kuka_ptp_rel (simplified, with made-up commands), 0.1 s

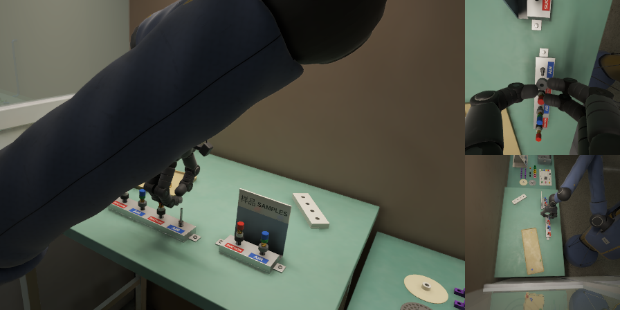R joints 29 137 -23 134 -69 37 -14, 344 -599 83, 1 0 -100, -69 72 -1, 10, tips 0 -18 159, 15 16 161, -15 13 159. Torso joints 432. Base. Camera -394 -479 501, 88 -30 -37, -28 -95 9

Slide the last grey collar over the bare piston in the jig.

PTP_REL {A1 0.26, A2 0.00, A3 -0.44, A4 0.02, A5 -0.03, A6 -0.15, A7 -0.28}
GRIP(0.0)
